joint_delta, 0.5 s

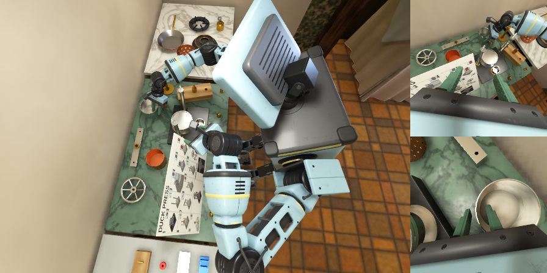R joints 90 41 -78 67 -89 57 -38, 643 -273 811, 26 38 -89, 83 -56 0, 34. L joints 129 41 -77 132 -97 70 49, 411 42 1143, 44 -49 -75, -75 -66 0, 70. Torso joints 429. Base. Camera 390 316 1801, -3 -37 -93, -100 8 0

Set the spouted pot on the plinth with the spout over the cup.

R500500500501499500501466 L500500500500500500500501 B500500500
